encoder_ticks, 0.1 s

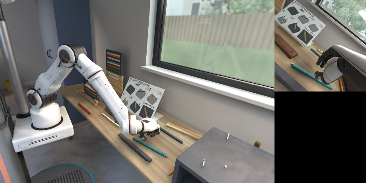R joints 54 38 102 61 62 -148, 570 -351 842, 29 10 -95, 90 31 31, 25, tips 21 43 176, 34 90 177, 8 90 178, -14 57 94, -30 55 84. Torso joints 499. Base. Camera 71 -948 1461, 52 77 -38, 84 -54 5
2658,2485,3210,2740,2754,366,25,21,43,176,34,90,177,8,90,178,-14,57,94,-30,55,84,499,0,0,2048

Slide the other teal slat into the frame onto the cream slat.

2641,2491,3197,2715,2708,420,25,21,43,176,34,89,177,8,90,178,-14,57,93,-30,55,84,499,0,0,2048
